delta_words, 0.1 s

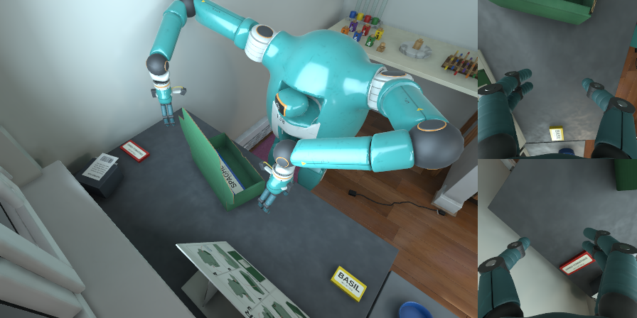R -283 702 824, -3 100 6, 19 6 -98, 83, tips 0 -53 146, 12 48 147, -12 48 147. L 126 732 436, -1 100 0, 77 0 64, 78, tips 0 48 145, 12 -47 147, -12 -47 146. Base. Camera 838, 0 77 64, 100 -1 0

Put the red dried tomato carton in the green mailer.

R left 22 down 6 near 13 tipnear 1 cw 7 close 8t500503500i500501500m500501500 L right 35 down 4 near 39 ccw 2 open 1t500500500m500500500
